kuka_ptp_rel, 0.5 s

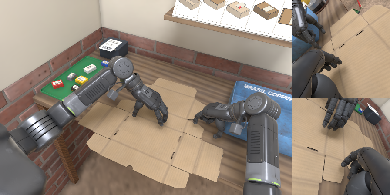R joints 73 27 -29 57 76 -87 -55, 653 -218 36, 3 8 -100, 37 93 9, 46, tips 15 5 122, 15 90 126, 6 44 74, -10 40 66, -21 39 60. L joints 75 4 -37 60 68 -89 -51, 610 -9 41, 5 -1 -100, -3 100 -1, 94, tips 15 8 124, 21 -101 126, 4 -102 125, -13 -102 122, -27 -100 105. Torso joints 179. Base. Camera 124 -168 614, 69 24 -68, 37 -93 4

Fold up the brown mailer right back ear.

R: PTP_REL {A1 -1.96, A2 -1.78, A3 -0.59, A4 -1.40, A5 -0.57, A6 2.14, A7 -2.30}
R: GRIP(24.3)
R: SET_thumb({thumb_x 1.1, thumb_y 15.4, thumb_z -10.0})
R: SET_index({index_x 1.0, index_y -15.3, index_z -12.2})
R: SET_middle({middle_x -0.4, middle_y 0.0, middle_z -2.0})
R: SET_ring({ring_x 0.0, ring_y -0.3, ring_z -1.9})
R: SET_little({little_x -0.3, little_y -0.1, little_z -2.2})
L: PTP_REL {A1 -2.55, A2 1.31, A3 0.00, A4 0.00, A5 -0.24, A6 1.47, A7 -2.45}
